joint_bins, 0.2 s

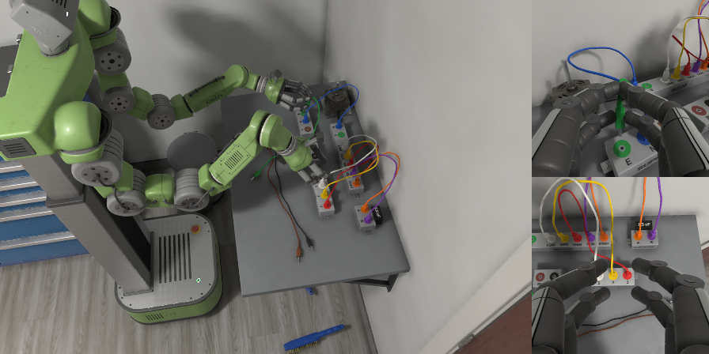R joints 0 6 60 75 49 -134 140, 633 -194 215, 57 0 -82, 0 -100 0, 25, tips 18 -21 147, 18 20 147, -18 20 147, -18 -20 147. L joints 14 -11 37 79 72 -55 45, 672 181 104, 88 -42 -21, -44 -90 -4, 0, tips 18 3 147, 18 -6 147, -18 -11 145, -18 11 145. Torso joints 678. Base. Camera 440 -899 1246, 3 56 -82, 99 -14 -6

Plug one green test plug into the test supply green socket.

128 128 128 128 128 128 128 50 128 128 128 128 128 128 128 128 128 128 128 128 128 128 128 128 128 128 128 0 128 128 128 128 128 128 128 128 128 128 128 128 128 128 128 128
